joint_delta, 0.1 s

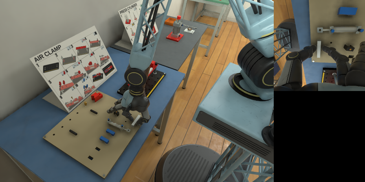R joints -41 35 -4 136 13 10 18, 402 265 887, -1 -1 -100, 99 14 -1, 17, tips 0 -21 176, 30 125 157, 0 19 178, -30 124 157. Torso joints 585. Camera 109 683 1547, 42 -60 -68, -79 -61 5

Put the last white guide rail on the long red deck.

R500500500500500500500491t500505500i500500500m500495500r500500500
